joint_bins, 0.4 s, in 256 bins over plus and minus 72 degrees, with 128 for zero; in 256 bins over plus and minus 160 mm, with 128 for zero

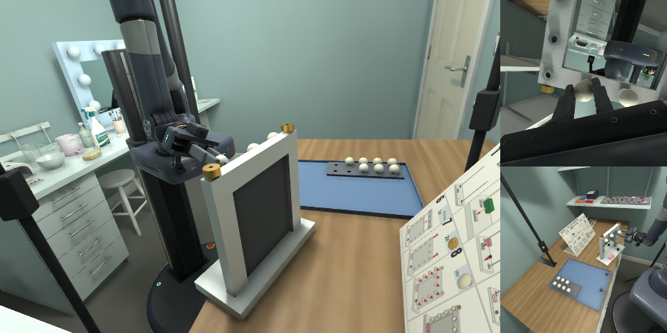R joints 35 38 132 -34 -68 156, 468 -141 254, 97 -4 -22, -8 87 -49, 28. Torso joints 580. Base. Camera 843 -413 454, -66 62 -43, 72 68 -12

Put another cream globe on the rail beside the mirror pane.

125 129 126 130 129 128 1 128 128 128 128
